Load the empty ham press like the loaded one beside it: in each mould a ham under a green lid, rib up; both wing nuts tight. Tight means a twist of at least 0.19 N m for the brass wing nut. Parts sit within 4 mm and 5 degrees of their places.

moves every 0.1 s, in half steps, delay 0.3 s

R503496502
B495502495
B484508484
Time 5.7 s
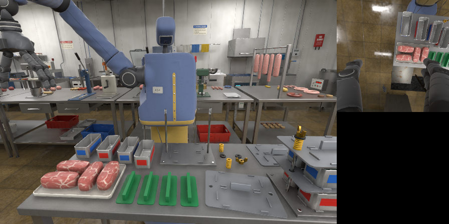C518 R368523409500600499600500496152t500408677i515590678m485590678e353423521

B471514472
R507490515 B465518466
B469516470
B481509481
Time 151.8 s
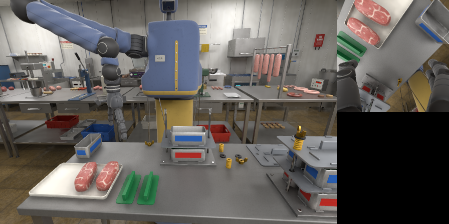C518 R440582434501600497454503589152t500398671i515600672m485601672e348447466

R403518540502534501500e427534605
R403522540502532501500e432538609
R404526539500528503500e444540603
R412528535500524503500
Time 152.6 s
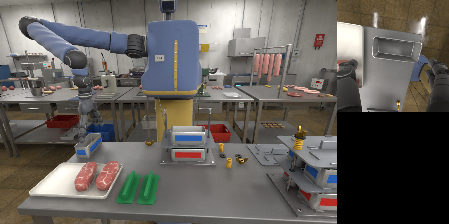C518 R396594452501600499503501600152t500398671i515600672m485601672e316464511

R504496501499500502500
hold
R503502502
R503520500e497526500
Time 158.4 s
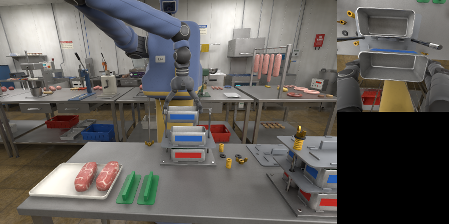C518 R520569453501600507400501507152t500408676i515589677m485589678e422441427

Re494508498
hold
hold
R502498501
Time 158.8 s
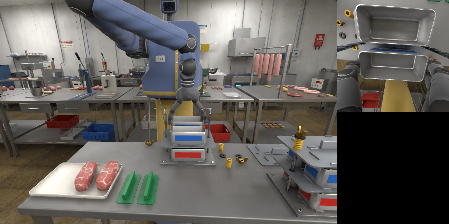C518 R525580450501600507400501507152t500408676i515589677m485589678e428449423

R504500501
R504504501
R503506502
R503506502
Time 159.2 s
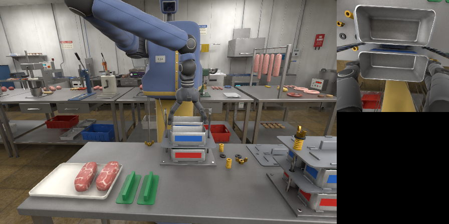C518 R525580450502600506400501507152t500408676i515589677m485589678e428450423

R502502501497498500500
R501500498
R502500501494500501500
R504500505492502501500
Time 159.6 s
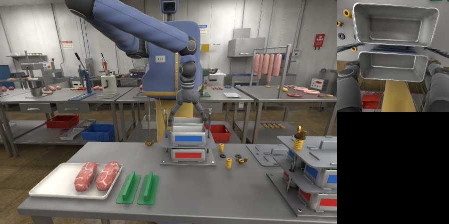C518 R525582450502600506400501507152t500408676i515589677m485589678e429451423

R502500507492500501500
R502502507492500501500
R501504506
R503506502
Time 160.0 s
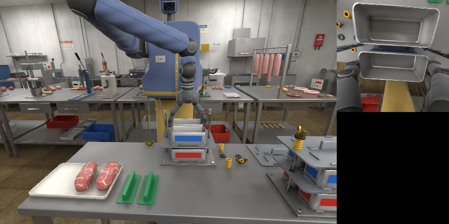C518 R525583450501600503400501507152t500408676i515589677m485589677e431451422

R502508501
R502496501
hold
hold
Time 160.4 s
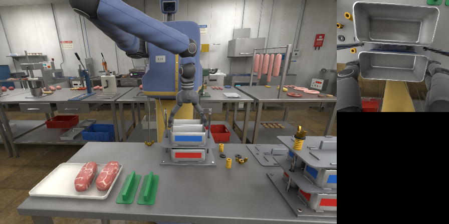C518 R525584450502600499400502507152t500409676i515589677m485589677e432451422

hold
hold
hold
Rt500520507i500486505m500486505
